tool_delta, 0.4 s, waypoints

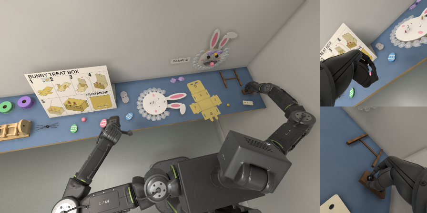R 698 988 586, 1 100 0, -23 0 97, 10, tips 12 23 105, 12 56 106, 5 36 63, -8 34 55, -18 33 50. L -172 868 265, 0 100 0, 21 0 -98, 0, tips 14 -34 90, 17 -43 91, 6 -37 57, -8 -35 51, -18 -34 46. Base. Camera 1019, 6 91 41, 100 -7 0

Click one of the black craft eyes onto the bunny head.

R500500500500500500490t501510497i502488496m500500497r500500497l501500498 Lt501498499i500502499m500500500r500500499l500500499 B500500500
